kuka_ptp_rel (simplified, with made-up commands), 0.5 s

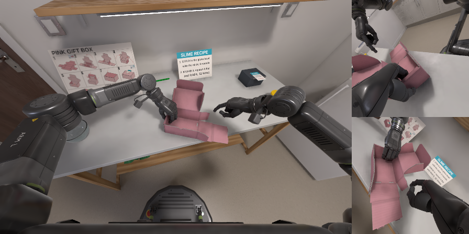R joints 40 64 -32 123 69 -67 9, 439 -236 903, 5 4 -100, 80 60 6, 0, tips 33 79 95, 29 110 121, 5 40 64, -10 37 59, -22 37 55. L joints 82 27 -88 79 112 -68 -67, 477 42 831, 1 4 -100, 37 93 4, 6, tips 15 -36 124, 21 -58 125, 4 -56 125, -13 -53 121, -28 -54 110. Torso joints 250. Base. Head 0 48. Camera 110 -1 1332, 61 0 -79, 0 -100 0

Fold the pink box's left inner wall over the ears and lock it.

R: PTP_REL {A1 -1.74, A2 -4.24, A3 -3.56, A4 -7.89, A5 -6.29, A6 1.55, A7 -0.93}
L: PTP_REL {A1 0.65, A2 -0.27, A3 -1.06, A4 1.75, A5 -2.07, A6 1.70, A7 4.64}
L: GRIP(19.8)
L: SET_thumb({thumb_x 0.4, thumb_y 9.6, thumb_z 0.4})
L: SET_index({index_x 0.1, index_y -11.3, index_z 0.2})
L: SET_middle({middle_x -0.1, middle_y -12.0, middle_z 0.1})
L: SET_ring({ring_x -0.1, ring_y -12.1, ring_z 0.0})
L: SET_little({little_x 0.1, little_y -11.8, little_z 0.0})
